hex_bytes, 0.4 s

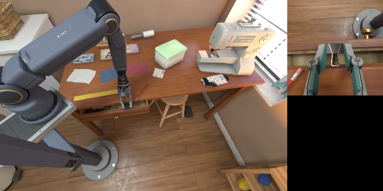R -103 646 342, 7 87 -48, -99 -1 -15, 31. Camera 1393, 0 84 54, 100 0 0

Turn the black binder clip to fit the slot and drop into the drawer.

79A8077E5807639802BD6
